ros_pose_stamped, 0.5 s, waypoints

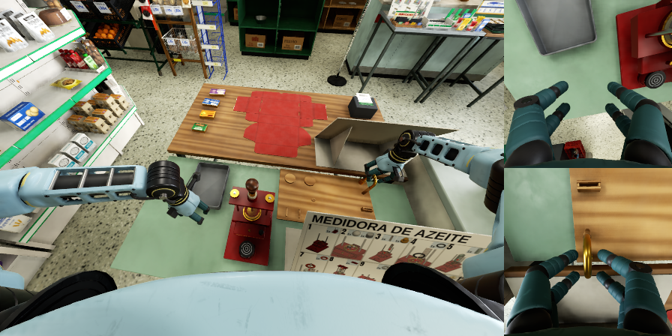R 478 -533 106, -1 1 -100, 18 98 1, 26, tips 18 -21 131, 19 21 131, -19 21 131, -19 -21 131. L 311 189 181, 0 0 -100, -41 -91 0, 54, tips 18 35 131, 19 -35 132, -19 -36 132, -19 35 131. Base. Camera 124 -3 729, 55 -1 -84, -2 -100 0
right_pose: {position: {x: 0.4778, y: -0.5334, z: 0.1061}, orientation: {x: -0.093, y: -0.996, z: -0.003, w: 0.003}}
right_gripper: {position: 0.0258}
right_thumb: {thumb_x: 0.0184, thumb_y: -0.0210, thumb_z: 0.1309}
right_index: {index_x: 0.0186, index_y: 0.0210, index_z: 0.1308}
right_middle: {middle_x: -0.0186, middle_y: 0.0208, middle_z: 0.1308}
right_ring: {ring_x: -0.0186, ring_y: -0.0208, ring_z: 0.1311}
left_pose: {position: {x: 0.3109, y: 0.1892, z: 0.1812}, orientation: {x: -0.978, y: 0.207, z: 0.000, w: 0.000}}
left_gripper: {position: 0.0538}
left_thumb: {thumb_x: 0.0183, thumb_y: 0.0346, thumb_z: 0.1311}
left_index: {index_x: 0.0186, index_y: -0.0353, index_z: 0.1316}
left_middle: {middle_x: -0.0186, middle_y: -0.0356, middle_z: 0.1315}
left_ring: {ring_x: -0.0186, ring_y: 0.0350, ring_z: 0.1314}
base: {forward: 0.0000, left: 0.0000, turn_left: 0.000}

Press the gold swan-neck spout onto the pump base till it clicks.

right_pose: {position: {x: 0.4782, y: -0.5332, z: 0.0951}, orientation: {x: -0.089, y: -0.996, z: -0.002, w: 0.002}}
right_gripper: {position: 0.0260}
right_thumb: {thumb_x: 0.0184, thumb_y: -0.0211, thumb_z: 0.1309}
right_index: {index_x: 0.0186, index_y: 0.0213, index_z: 0.1309}
right_middle: {middle_x: -0.0186, middle_y: 0.0213, middle_z: 0.1316}
left_pose: {position: {x: 0.3107, y: 0.1898, z: 0.1811}, orientation: {x: -0.978, y: 0.209, z: 0.001, w: 0.000}}
left_gripper: {position: 0.0536}
left_index: {index_x: 0.0186, index_y: -0.0352, index_z: 0.1317}
left_middle: {middle_x: -0.0186, middle_y: -0.0355, middle_z: 0.1316}
left_ring: {ring_x: -0.0186, ring_y: 0.0350, ring_z: 0.1315}
base: {forward: 0.0001, left: 0.0002, turn_left: -0.001}
